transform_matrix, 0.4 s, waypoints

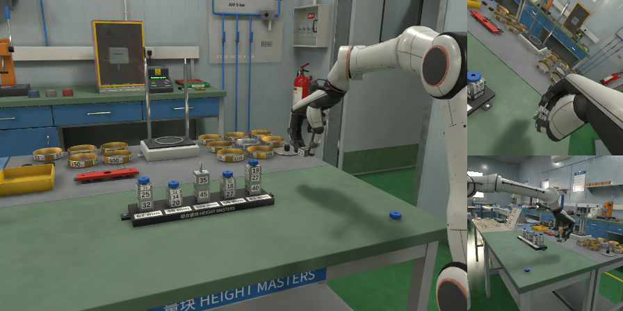R 726 -99 903, 0 0 -100, 99 13 0, 29, tips 21 41 176, 34 91 178, 9 91 178, -14 59 80, -31 59 73. Base. Camera -243 532 1219, 89 -36 -29, -38 -93 1
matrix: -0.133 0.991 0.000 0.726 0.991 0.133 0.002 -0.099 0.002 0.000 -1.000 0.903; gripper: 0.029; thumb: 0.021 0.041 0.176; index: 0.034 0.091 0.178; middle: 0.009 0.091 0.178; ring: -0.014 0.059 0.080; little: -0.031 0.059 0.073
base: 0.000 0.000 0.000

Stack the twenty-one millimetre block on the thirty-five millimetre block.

matrix: -0.175 0.985 -0.005 0.715 0.985 0.175 0.005 -0.019 0.006 -0.004 -1.000 0.953; gripper: 0.014; thumb: 0.023 0.067 0.168; index: 0.032 0.080 0.174; middle: 0.009 0.078 0.173; ring: -0.015 0.061 0.079; little: -0.030 0.059 0.073
base: 0.000 0.000 0.001
